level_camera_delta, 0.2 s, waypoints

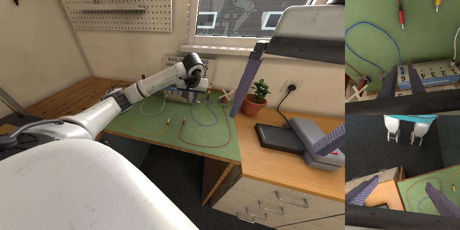R 190 158 151, 0 100 0, -76 0 65, 128. L 106 355 540, 14 86 49, -96 0 27, 27. Camera 438, 0 66 75, 100 0 0

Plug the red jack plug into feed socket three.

R500500500 L480506456500499501500
